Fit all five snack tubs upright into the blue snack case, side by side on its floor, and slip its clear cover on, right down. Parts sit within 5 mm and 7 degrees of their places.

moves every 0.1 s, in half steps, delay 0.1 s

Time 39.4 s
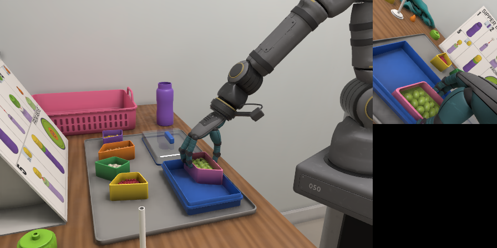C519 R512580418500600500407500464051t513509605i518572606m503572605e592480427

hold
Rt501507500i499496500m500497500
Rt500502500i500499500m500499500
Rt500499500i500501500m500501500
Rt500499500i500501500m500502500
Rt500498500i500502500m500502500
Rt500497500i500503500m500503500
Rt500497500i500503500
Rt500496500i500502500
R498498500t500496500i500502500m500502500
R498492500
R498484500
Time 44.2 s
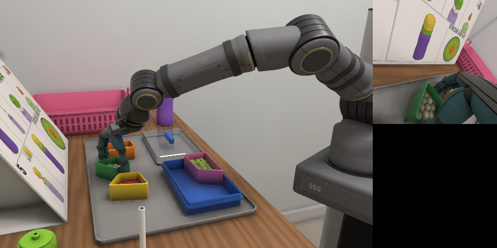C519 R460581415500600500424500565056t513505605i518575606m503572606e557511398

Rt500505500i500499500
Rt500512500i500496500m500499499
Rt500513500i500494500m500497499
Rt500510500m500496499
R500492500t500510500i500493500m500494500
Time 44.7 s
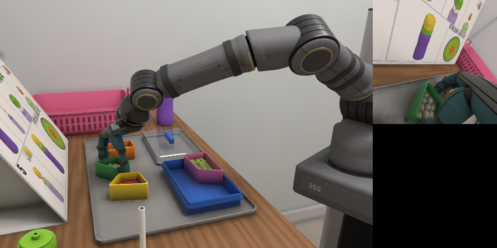C519 R460581415500600500424500565054t513506605i518574606m503572605e557511398

R500482500
R500464500
R500450500
R500442500
R502442502t501511499m500496499
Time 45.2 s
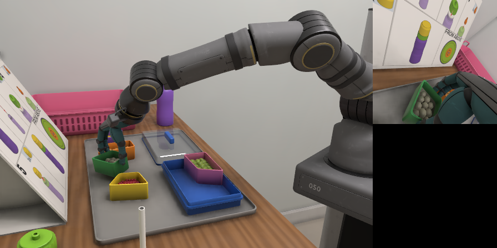C519 R460575415499600500424500565052t513507605i518573606m503570606e558509399

R506454501500492500500
R510468500500480498500
R522480500500458498500
R532488502500438498500
R542492501498424500500
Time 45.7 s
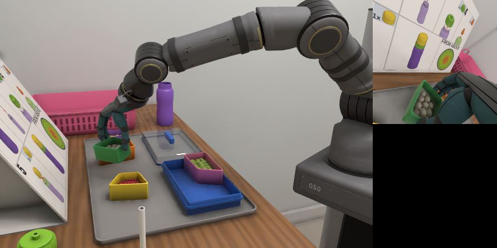C519 R462568415500600500416500554052t513507605i518573606m503570605e561504401

R545494500498418500500
R545494500498416502500
R545494500500416502500
R545494500500414502500
R545494500500414500500
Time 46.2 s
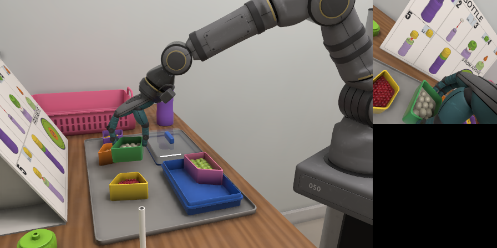C519 R472567416500600500400500495052t513507605i518573606m503570605e570489421

R545494500500414500500
R543496499498414500500
R543496499498414502500
R543498499498414500500
R543498499498414500500
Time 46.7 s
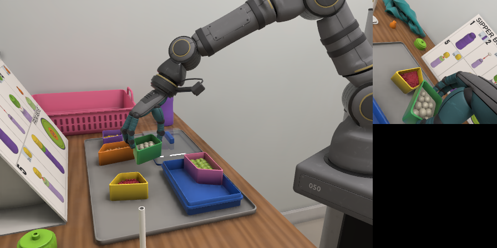C519 R480567416500600501417500444052t513507605i518573606m503570605e572488433

R545500500498416500500
R545500500496416499500
R545502500496416497500
R545502500498414498500
R545504500498416498500
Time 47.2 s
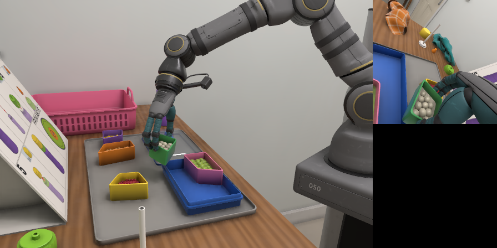C519 R489567416499600500462500408052t513507605i518573606m503570605e570491441

R542504501500420498500
R536506500500428498500
R528508501500444498500
R520508500500460498500
R512506500
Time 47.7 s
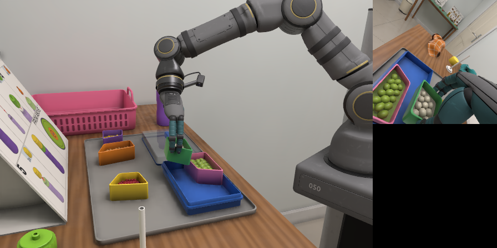C519 R497568416500600500511500401052t513507605i518573606m503570605e565496444

hold
hold
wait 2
R496500499498500500500
R492500499496498497500
R486502500495498495500
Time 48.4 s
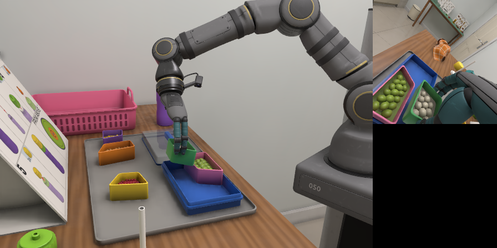C519 R498568416500600500518500402052t513507605i518573606m503570605e564497444

R486502500495498495500
R490502500
R496504499
R498506500
R500512500
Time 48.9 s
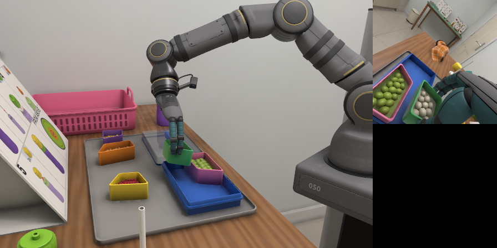C519 R496569416503600497519496402052t513507605i518573606m503570605e561500445

R500514500
R502514500
R504512501
R504512501
R504514501
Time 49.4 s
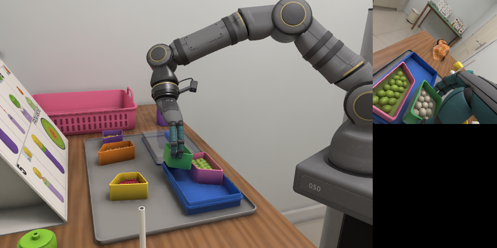C519 R496571416503600497519496402052t513507605i518573606m503570605e561501445

R502514500
R500516500t499510500
R500514502
R498514502
R497514504
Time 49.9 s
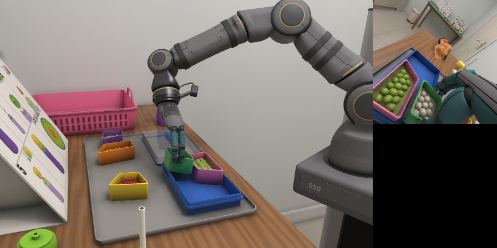C519 R496574416503600497519496402052t512507605i518573606m503570605e560501446

R497516504
R498500498
hold
hold
hold
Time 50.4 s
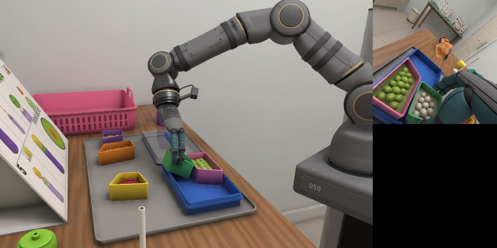C519 R496575416503600497519496402052t512507605i518573606m503571605e560502446

hold
R500498500t501510499i499494500m501495500
hold
R500496500
R500490500
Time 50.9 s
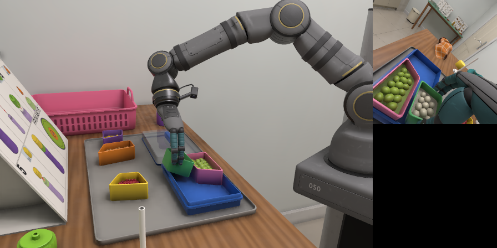C519 R496575416503600497519496402052t512507605i518573606m504571606e560502446

R500480498
R500470498
R500464498
R500464500
R500472500
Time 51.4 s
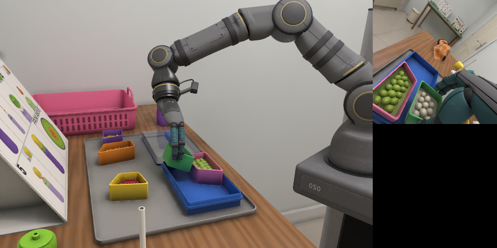C519 R496571416502600497519497402052t512507605i517573606m504571606e561500445

R498480500
R498488500
hold
R500496498
hold
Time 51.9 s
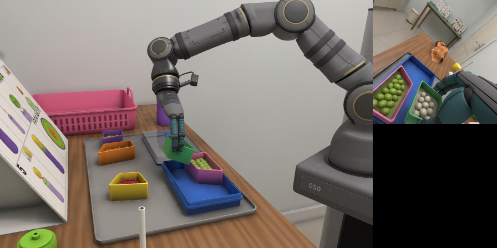C519 R496567416503600497519496402052t512507605i517573606m504571606e562499445

hold
hold
R498500500500500502500t502510500
R494500499498502510500
R492502497497504516500
R494506497
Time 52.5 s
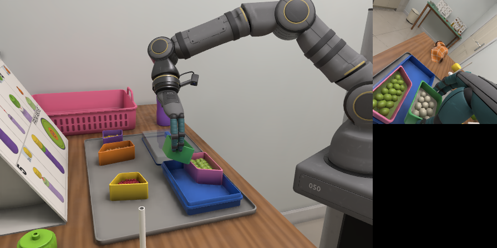C519 R496567416501600497519496402052t513507605i517573606m504570606e562499445

R496510497
R498512500
R500514500
R502514500
R504514501t499510499m500496499
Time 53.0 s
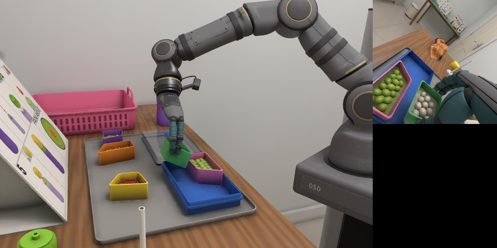C519 R495569416496600496518496402052t514507605i517573606m504570606e564498445

R504514503
R504514503
R502514500
R502514500
R500514500
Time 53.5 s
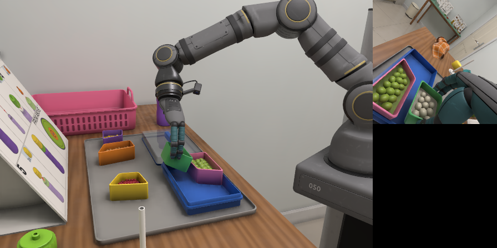C519 R496572416495600496517496402052t513507605i517573606m503570605e563498446

R500514500
R498514502
R500514502
R500514502
R500514502
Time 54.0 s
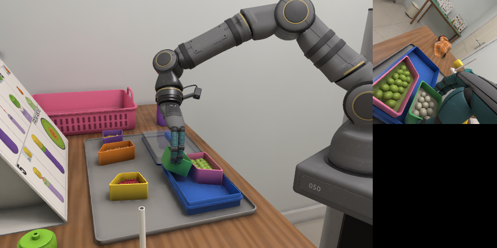C519 R496575417496600496517496402052t513507605i517573606m503570605e562499446

R498516502
R498518502
R498496500
hold
hold
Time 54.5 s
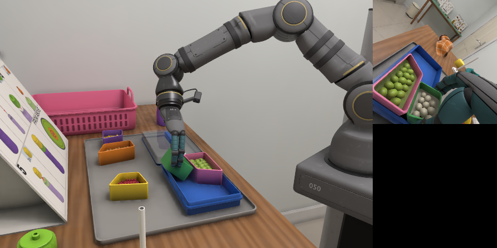C519 R496577417495600495518496402052t513507604i517572606m504571605e562500447

hold
hold
hold
R498494500
R498488500
R498474500
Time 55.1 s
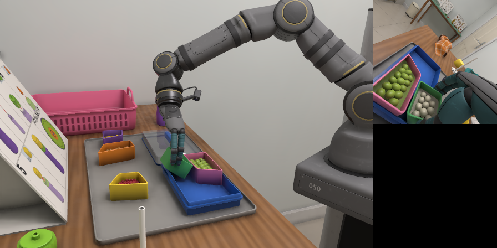C519 R496576417495600496517496402052t513507604i517572606m504571605e562500447

R500464500
R500458500
R500460500
R500468500
R500478500
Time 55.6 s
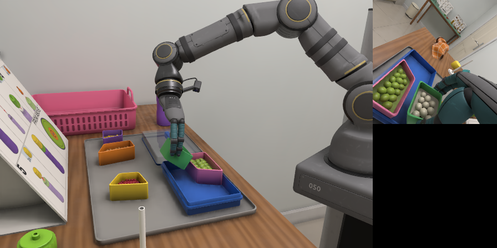C519 R496569417495600496517496402052t513507604i517572606m504571605e564498446

R500488500
hold
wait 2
R498498498
R497498495501502504500
R493500493503504509500
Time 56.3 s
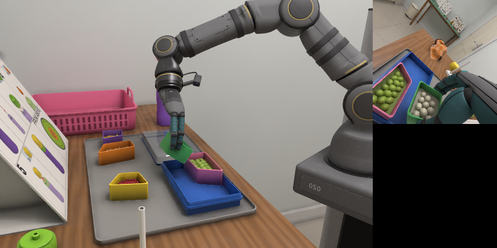C519 R496567417495600496517496402052t513507604i517572606m504571605e564497445

R493500491504506511500
R493504493505504509500
R497508495
R498512498
R500514498
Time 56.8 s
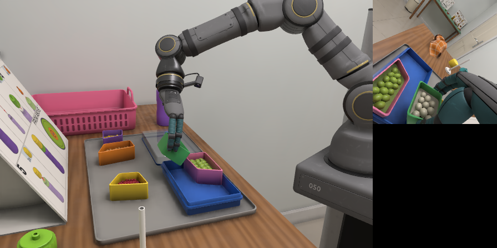C519 R494567416490599498515500401052t513507604i517572606m504571605e566496445

R500514498
R502514500
R506514501
R506514501t499510500i501495500
R504514501
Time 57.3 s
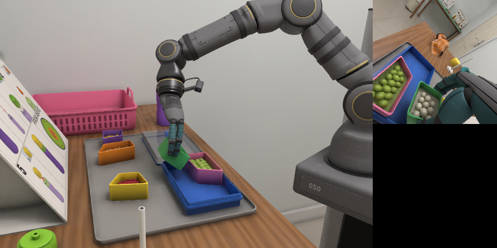C519 R495570416490599498515500401052t513507604i517572606m504571605e566496445

R500514500
R500514500
R500514500
R500514500
R500514500
